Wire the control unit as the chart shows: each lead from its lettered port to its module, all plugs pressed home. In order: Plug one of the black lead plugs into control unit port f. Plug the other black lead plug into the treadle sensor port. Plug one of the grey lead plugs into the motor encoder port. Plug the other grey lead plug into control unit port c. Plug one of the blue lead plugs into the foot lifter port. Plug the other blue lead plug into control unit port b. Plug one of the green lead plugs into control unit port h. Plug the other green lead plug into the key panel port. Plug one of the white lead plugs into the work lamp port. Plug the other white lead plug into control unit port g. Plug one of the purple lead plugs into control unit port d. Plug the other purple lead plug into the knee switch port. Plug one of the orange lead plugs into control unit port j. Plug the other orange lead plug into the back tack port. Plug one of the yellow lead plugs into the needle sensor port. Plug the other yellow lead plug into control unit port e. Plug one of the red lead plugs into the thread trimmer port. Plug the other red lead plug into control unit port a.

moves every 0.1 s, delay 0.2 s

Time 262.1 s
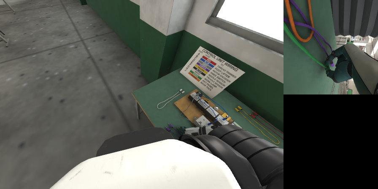C557 R574690291465572560414500450001t509534623i520557625m507544570r490540562l479540556e604597225 E488557

hold
R498499500500500499500t504520493i503477490m500500497r500501497l500501498
Rt506520493i500479490m500500497l500501498
R501502499
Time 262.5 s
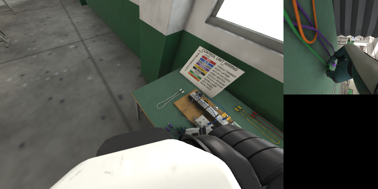C557 R573689291465571560414500449002t511534624i521557626m507544567r491540559l479540553e603597225 E488557

R500500501500500500500m500501498r499501499l500501499
hold
Rt503521493i504478491r499502499
hold
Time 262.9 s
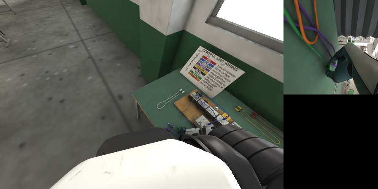C557 R574690291465572560414500449003t513533624i516558625m507545563r490541557l478542551e602597224 E488557

Rt501512497i502488496r500501500
Rt501501500i499499500r500499500
Rt502498500i499503500
Rt502497500i499505500r500499500
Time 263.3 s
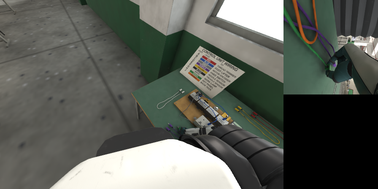C557 R574690291465572560414500450004t511532624i517557626m507545563r490542556l478542551e602597224 E488557

Rt502492499i499510499m500500502r500499502l500499501
Rt502492499i499512499m500499505r500499504l501498503
Rt501496500m500499504l501497504
Ri500503500m500499507r500500506l501499505
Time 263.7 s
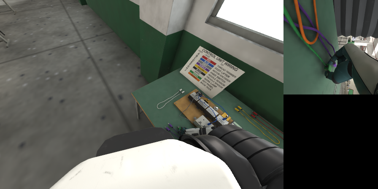C557 R574690291465572560414500449016t514525624i515567625m507545565r490540558l478541552e602597224 E488557

Ri500499501m500500506
Rm500500506r500500504l500500503
R499497501t501501500m500500502
R499493501500500499500m500500501r500500502l500500502
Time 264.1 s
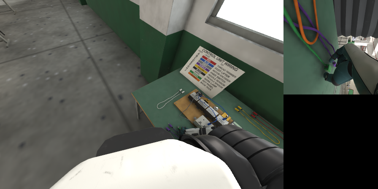C557 R574690291465572560414500449018t514524624i515570625m507544572r490540564l479539557e602597224 E488557

R499489501
R499485500
R499483501
R499484500
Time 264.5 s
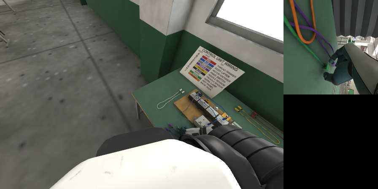C557 R574688291466572560414501449017t515524624i515569626m507544574r490540566l479539559e605594224 E488557

R499488501
hold
hold
hold
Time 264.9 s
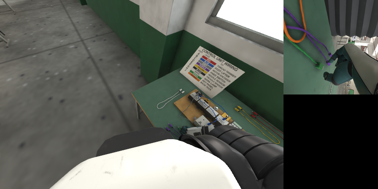C557 R574683291466572560414501449017t515524624i515569626m507544574r490540566l479539559e608589224 E488557

R499502502500498500500t500502499i500497499
R500507502500496500500t500507499i500492499m500500498r500500498l500500498
R501511503500495499500t500502500i500497500m499500501r501500500l501500500
R500512502500496499500t500505499i500495499m500500499r500500499l500500499
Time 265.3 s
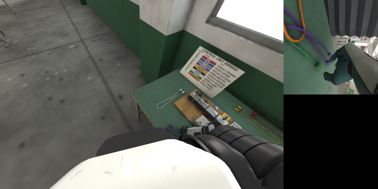C557 R574683291465572560415501448015t515526624i515568625m507544574r490540566l479539559e607591225 E488557

R499511501t500497501i500504501m500500502r500500501l500500501
R498509500499499500500m500500501l500500501
R499506500
R499504501
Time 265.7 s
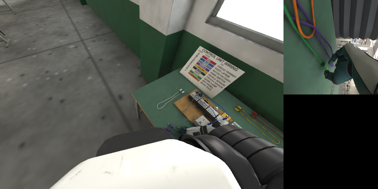C557 R574689291462572558417501444013t515527624i515567626m507543574r490540566l478539559e604596226 E488557

R499502501
hold
hold
R500500501t500506500i500493500
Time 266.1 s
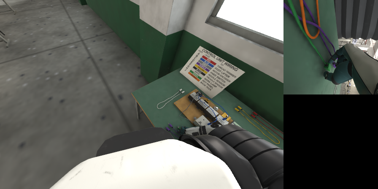C557 R574690292462572558417501444014t515526625i515568626m506543574r490540566l479539560e603598227 E488557

hold
R499500501t500506500i501492499
Rt500505500i501491499
Rt500505500i501491499
Rt500501499i501496499
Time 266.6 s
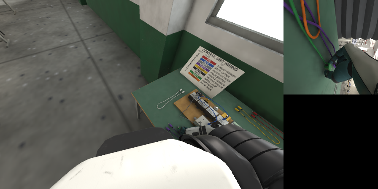C557 R574691292462572558417501444006t515532625i515563626m506543574r490540566l479539560e603598227 E488557

Rt501509497i502490496m500500499r500500499l500500499
Rt501517494i503483493m500500497r500500497l500500497
Rt502522492i504478491l501500497
Rm500500497r500500497
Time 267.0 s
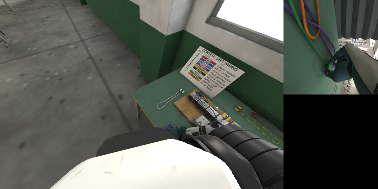C557 R574691292462572558417501444004t515533624i515561626m506544574r490540565l479539559e603598227 E488557

Ri504478491m500500497r500500497l501501498
Rm500500497l501500498
Rm500500497r500500497l500500498
Rm500500497r500500497l500500498
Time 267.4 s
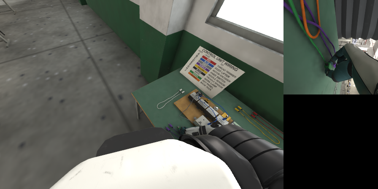C557 R574691292462572558417501444002t515535624i516560626m506544569r490540561l479540555e603598227 E488557

R500499500
R500497500m500500497r500501498l500501498
R499496500
R499493500499501501500t502514496i503484495m500500497r499501498l500501498
R502488498498503502500t501508498i502490497r499501498
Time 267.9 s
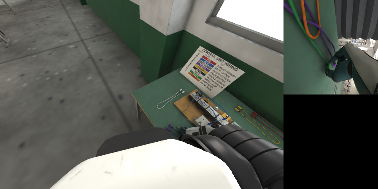C557 R574690291462572558417501444002t515535624i516560625m507544566r490541558l479540553e603598227 E488557

R504484495496506504500m500501498l500501499
R504483491493508506500t501509497r500502499
R504485489490510509500t501511496i501489496
R504487488489512510500t501510497i501490497
